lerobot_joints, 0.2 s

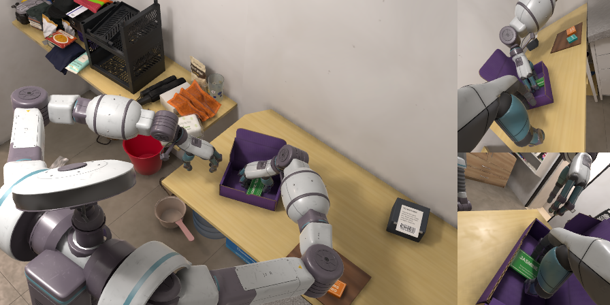R joints 76 36 -77 80 104 -65 -75, 709 -83 924, 11 4 -99, -29 96 0, 50, tips 22 22 153, 30 92 154, 6 92 155. L joints 83 54 -84 119 62 -53 15, 601 96 1020, 8 6 -99, -59 81 0, 60, tips 22 -17 153, 30 -98 154, 6 -98 154. Torso joints 550. Base. Camera -294 -599 2486, 53 34 -77, 57 -82 3
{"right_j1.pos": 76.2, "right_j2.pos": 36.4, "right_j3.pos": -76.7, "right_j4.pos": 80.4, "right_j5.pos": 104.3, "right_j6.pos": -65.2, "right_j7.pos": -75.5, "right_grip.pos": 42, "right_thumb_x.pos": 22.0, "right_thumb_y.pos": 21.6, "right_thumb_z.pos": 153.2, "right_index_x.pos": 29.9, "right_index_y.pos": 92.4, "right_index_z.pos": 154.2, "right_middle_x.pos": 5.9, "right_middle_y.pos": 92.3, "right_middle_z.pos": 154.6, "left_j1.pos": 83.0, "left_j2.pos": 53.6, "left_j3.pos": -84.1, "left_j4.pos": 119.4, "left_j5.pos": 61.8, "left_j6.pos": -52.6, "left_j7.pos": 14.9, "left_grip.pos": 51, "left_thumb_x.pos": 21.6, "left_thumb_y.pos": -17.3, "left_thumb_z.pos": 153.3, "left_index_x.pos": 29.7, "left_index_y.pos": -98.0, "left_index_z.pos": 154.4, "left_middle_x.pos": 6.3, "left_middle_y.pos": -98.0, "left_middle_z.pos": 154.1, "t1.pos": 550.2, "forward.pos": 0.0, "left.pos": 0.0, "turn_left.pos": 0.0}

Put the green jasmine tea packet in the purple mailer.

{"right_j1.pos": 76.3, "right_j2.pos": 36.5, "right_j3.pos": -76.8, "right_j4.pos": 80.6, "right_j5.pos": 104.0, "right_j6.pos": -65.2, "right_j7.pos": -75.2, "right_grip.pos": 43, "right_thumb_x.pos": 22.0, "right_thumb_y.pos": 20.8, "right_thumb_z.pos": 153.0, "right_index_x.pos": 30.0, "right_index_y.pos": 93.3, "right_index_z.pos": 154.0, "right_middle_x.pos": 5.9, "right_middle_y.pos": 93.2, "right_middle_z.pos": 154.4, "left_j1.pos": 83.1, "left_j2.pos": 53.7, "left_j3.pos": -84.1, "left_j4.pos": 119.5, "left_j5.pos": 61.8, "left_j6.pos": -52.6, "left_j7.pos": 14.9, "left_grip.pos": 51, "left_thumb_x.pos": 21.4, "left_thumb_y.pos": -17.6, "left_thumb_z.pos": 153.3, "left_index_x.pos": 29.5, "left_index_y.pos": -97.6, "left_index_z.pos": 154.4, "left_middle_x.pos": 6.3, "left_middle_y.pos": -97.6, "left_middle_z.pos": 153.9, "t1.pos": 550.0, "forward.pos": 0.0, "left.pos": -0.1, "turn_left.pos": 0.0}
